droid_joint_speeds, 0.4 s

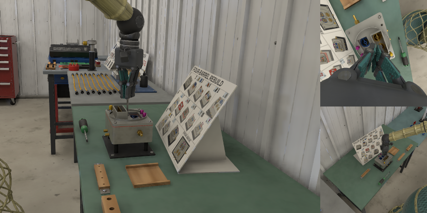R joints 131 9 51 100 -49 -61 164, 680 95 190, 0 -1 -100, -99 17 0, 3. Torso joints 587. Base. Camera 1010 -857 413, -21 94 -26, 97 24 6

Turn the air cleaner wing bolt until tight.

[0.00, 0.00, 0.00, 0.00, 0.00, 0.00, 0.00, 0.68, 0.000, 0.000, 0.000, 0.000]
